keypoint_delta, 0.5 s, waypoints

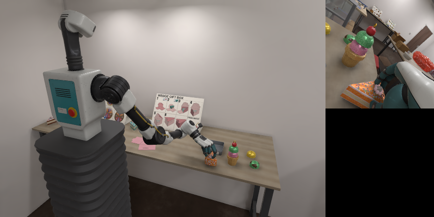R 284 726 1059, 23 95 -21, 70 -31 -65, 33, tips 15 22 124, 24 70 126, 6 70 125, -10 40 59, -21 40 54. Base. Camera 789, 0 36 93, 100 1 0

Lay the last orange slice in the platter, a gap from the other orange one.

R474431504508497504501509541t502521495i498490497m500492497r499502497l500501498 B500500500
